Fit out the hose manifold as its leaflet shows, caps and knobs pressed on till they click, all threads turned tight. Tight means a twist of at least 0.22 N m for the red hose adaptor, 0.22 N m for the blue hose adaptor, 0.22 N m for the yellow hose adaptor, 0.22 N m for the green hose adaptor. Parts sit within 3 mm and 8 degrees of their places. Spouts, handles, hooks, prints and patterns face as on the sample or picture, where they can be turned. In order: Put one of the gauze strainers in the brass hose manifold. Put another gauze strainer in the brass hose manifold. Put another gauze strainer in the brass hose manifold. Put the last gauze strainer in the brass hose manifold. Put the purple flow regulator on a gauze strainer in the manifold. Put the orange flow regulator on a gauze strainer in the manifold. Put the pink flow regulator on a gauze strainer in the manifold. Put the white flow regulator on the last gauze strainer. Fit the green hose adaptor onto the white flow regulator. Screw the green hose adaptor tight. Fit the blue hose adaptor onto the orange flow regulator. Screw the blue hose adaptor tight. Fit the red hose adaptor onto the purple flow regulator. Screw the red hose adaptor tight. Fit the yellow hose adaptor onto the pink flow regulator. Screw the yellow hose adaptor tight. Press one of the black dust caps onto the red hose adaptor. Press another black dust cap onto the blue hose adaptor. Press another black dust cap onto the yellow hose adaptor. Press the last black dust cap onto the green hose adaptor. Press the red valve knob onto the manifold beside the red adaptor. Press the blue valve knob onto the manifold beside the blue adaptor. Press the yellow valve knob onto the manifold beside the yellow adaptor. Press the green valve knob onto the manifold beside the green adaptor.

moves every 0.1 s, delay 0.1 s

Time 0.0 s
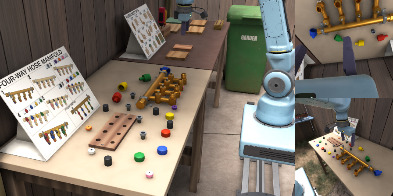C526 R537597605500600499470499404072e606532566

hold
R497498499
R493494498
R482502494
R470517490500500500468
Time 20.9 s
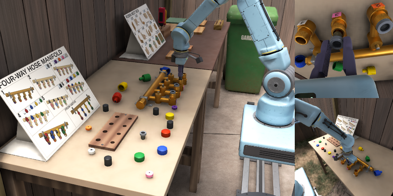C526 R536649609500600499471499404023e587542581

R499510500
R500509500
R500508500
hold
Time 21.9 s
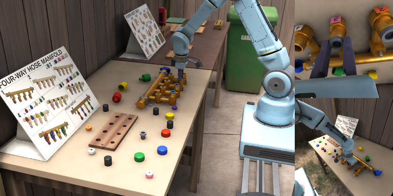C526 R535654609500600500470499404023e584544582

hold
R500499499
R499494498
R498487494
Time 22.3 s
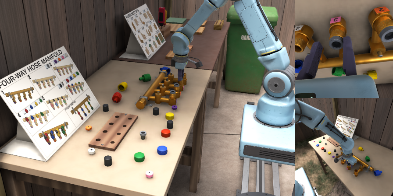C526 R535654609500600499470499404040e584544582

R494479486
R490475476
R485481465
R482489457
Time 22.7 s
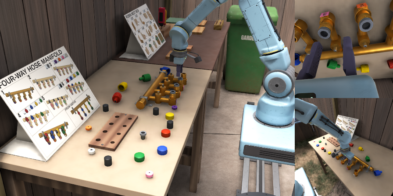C526 R532645601500600500470500404040e588541577

R480495453
R480498452
R481501452
R480502451
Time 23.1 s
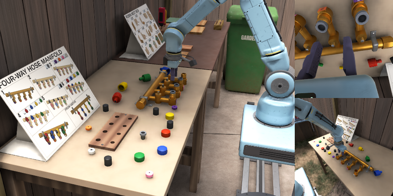C526 R525643583500600500470500404040e585540568

R480502452
R480503452
R481503452
R481503452
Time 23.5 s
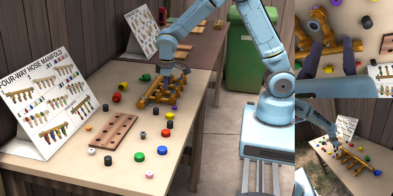C526 R516644560500600500470500404040e580541560

R480502452
R480503452
R480504453e483512483
R481504453
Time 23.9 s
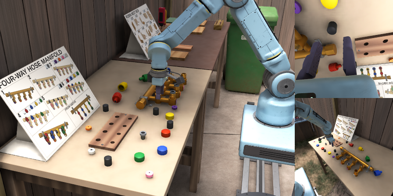C526 R508645541500600500470500404040e573545551

R481505453
R481506452
R481508453
R481511454
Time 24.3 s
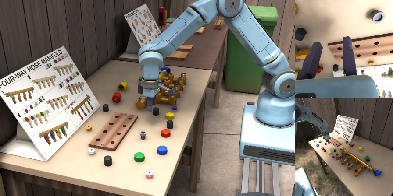C526 R499647517500600500470500404040e565552541

R483516459
R486519465
R491518478
R496515490
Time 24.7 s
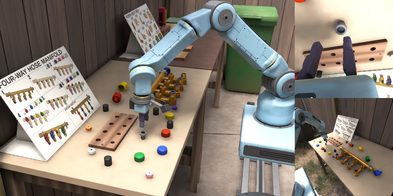C526 R493653502500600500470500405040e557562531

R498508497
hold
hold
hold
hold
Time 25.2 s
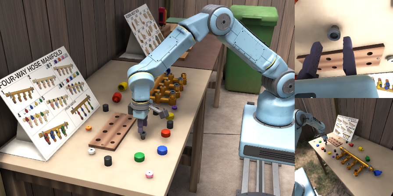C526 R492657499500600500470500404040e555565529

R501506501
R502511502
R501513502
R501511502500500500478
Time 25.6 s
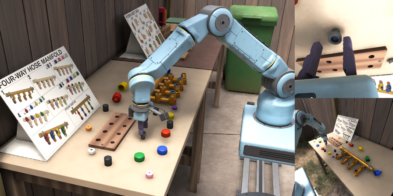C526 R492660500500600500470500404040e554565529

R501507503
hold
hold
R500500500
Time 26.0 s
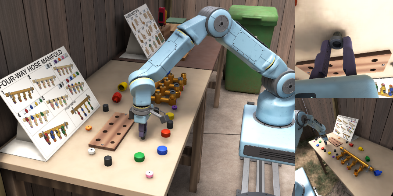C526 R492663501500600500470500404023e553566529

R500500500500500500492
hold
hold
hold
R500493500
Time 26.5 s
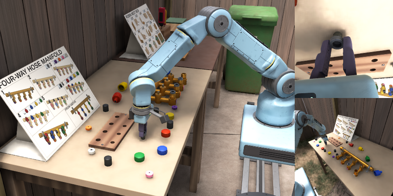C526 R492663501500600500470500404022e553566529

R501485501
R502472505
R504463512
R510463524
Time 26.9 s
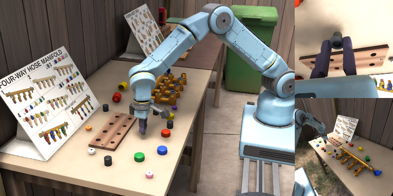C526 R493656501500600500470500404022e556563530

R514468535
R516476543
R518482546
R519488547
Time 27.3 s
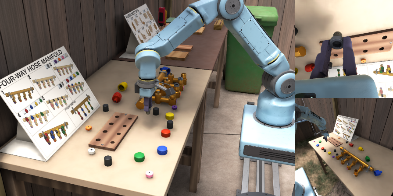C526 R498642515500600500470500404022e565552539

R519491548
R518494549
R519496549
R519497548
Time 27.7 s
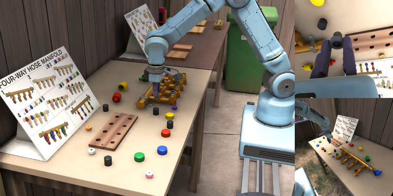C526 R506638537500600500470500404022e574544549

R519497549
R519498549
R519499550
R519498549
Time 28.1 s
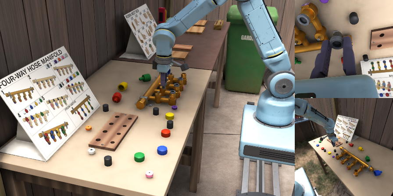C526 R513637555500600500470500404022e582540558

R519498549
R520498549
R520499549
R519499549
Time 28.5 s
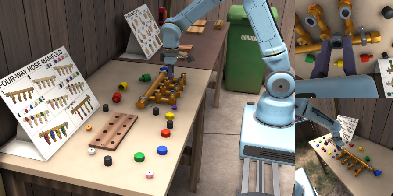C526 R523636580500600499470499404022e587538565

R519500549
R519501549
R519503549
R520505549
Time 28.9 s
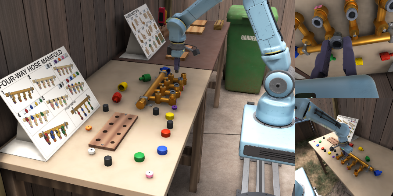C526 R530636598500600499471499404022e591538573

R519507548
R518512544501500499500
R515518537
R509518524
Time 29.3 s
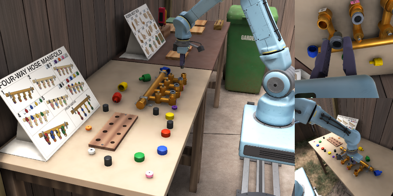C526 R539639622500600499471499404022e591541582

R504515511
R501508502
R501503500
hold
